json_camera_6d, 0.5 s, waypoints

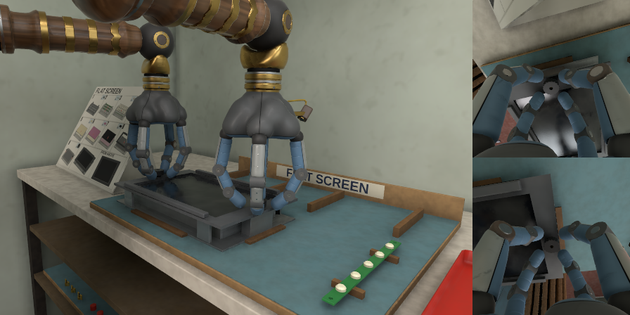R 38 70 568, -2 98 19, -12 18 -98, 42, tips 0 -31 179, 31 0 178, 0 30 179, -31 0 179. L -181 27 771, -2 98 18, 24 -17 96, 41, tips 0 30 179, 31 0 179, 0 -30 178, -31 0 179. Camera 1026, 2 -98 -18
{"right": {"position": [0.038, 0.070, 0.568], "rotation": [0.993, 0.045, -0.110, -0.117, 0.182, -0.976], "gripper": 0.042, "thumb": [0.000, -0.031, 0.179], "index": [0.031, 0.000, 0.178], "middle": [0.000, 0.030, 0.179], "ring": [-0.031, 0.000, 0.179]}, "left": {"position": [-0.181, 0.027, 0.771], "rotation": [-0.971, -0.064, 0.230, 0.238, -0.174, 0.956], "gripper": 0.041, "thumb": [0.000, 0.030, 0.179], "index": [0.031, 0.000, 0.179], "middle": [0.000, -0.030, 0.178], "ring": [-0.031, 0.000, 0.179]}}

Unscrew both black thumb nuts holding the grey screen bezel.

{"right": {"position": [0.039, 0.069, 0.567], "rotation": [0.994, 0.045, -0.102, -0.108, 0.182, -0.977], "gripper": 0.018, "thumb": [0.000, -0.018, 0.179], "index": [0.018, 0.000, 0.179], "middle": [0.000, 0.018, 0.179], "ring": [-0.024, 0.000, 0.179]}, "left": {"position": [-0.181, 0.026, 0.770], "rotation": [-0.973, -0.063, 0.222, 0.229, -0.172, 0.958], "gripper": 0.018, "thumb": [0.000, 0.017, 0.179], "index": [0.017, 0.000, 0.179], "middle": [0.000, -0.018, 0.179], "ring": [-0.017, 0.000, 0.179]}}
